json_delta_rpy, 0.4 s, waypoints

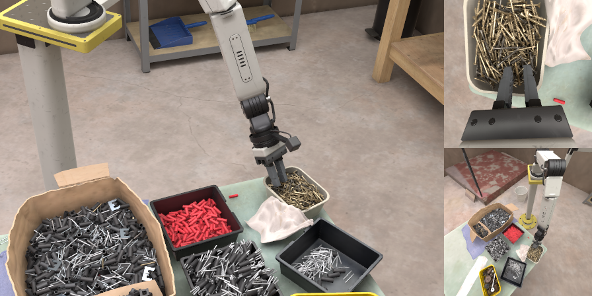R 664 -33 65, 48 -18 -86, -35 -94 0, 15. Camera 930 -1051 986, -29 72 -63, 91 41 5

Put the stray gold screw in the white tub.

{"arm": {"position": {"x": -2.8, "y": -0.4, "z": 2.7}, "rotation": {"roll": 0.0, "pitch": 0.1, "yaw": 0.0}}}
